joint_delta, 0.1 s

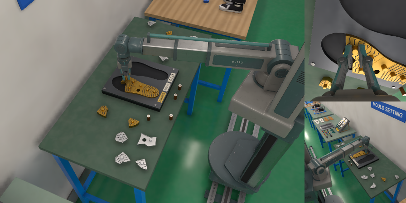R joints -25 89 130 129 0 -89 75, 698 309 906, 0 0 -100, -76 -65 0, 13. Torso joints 659. Base. Camera -13 1063 2009, 36 -50 -79, -82 -58 -1

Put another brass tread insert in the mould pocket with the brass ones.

R500499500500500501500515 B500500500
